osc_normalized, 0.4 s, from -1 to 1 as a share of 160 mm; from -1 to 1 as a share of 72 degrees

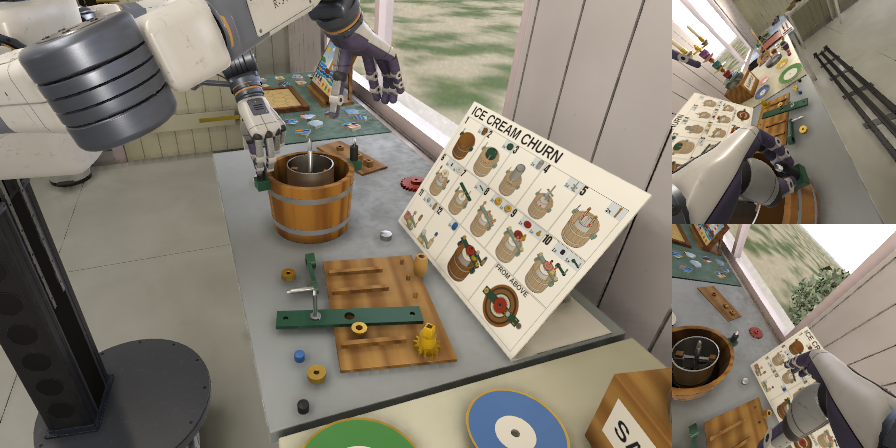R 600 -170 1112, 0 0 -100, 80 60 0, 96, tips 15 -12 123, 21 106 124, 4 106 125, -13 107 122, -28 104 102. L 430 -15 939, 1 -2 -100, -37 93 -2, 10, tips 15 -34 124, 24 -59 125, 6 -58 125, -10 -42 56, -22 -42 51. Base. Camera 431 -895 1341, 15 83 -53, 98 -18 0

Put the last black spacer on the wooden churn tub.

[0.000, 0.000, 0.000, 0.000, 0.000, 0.000, -1.00, 0.000, 0.000, 0.000, 0.000, 0.000, 0.000, 0.000, 0.000, 0.000, 0.000, 0.000, 0.000, 0.000, 0.000, 0.000, 0.000, 0.000, 0.000, 0.000, 0.000, 0.000, 0.73, -0.007, 0.077, 0.019, 0.006, -0.041, 0.006, 0.001, -0.043, 0.012, 0.000, 0.000, 0.000, 0.000, 0.000, 0.000, 0.000, 0.000, 0.000]
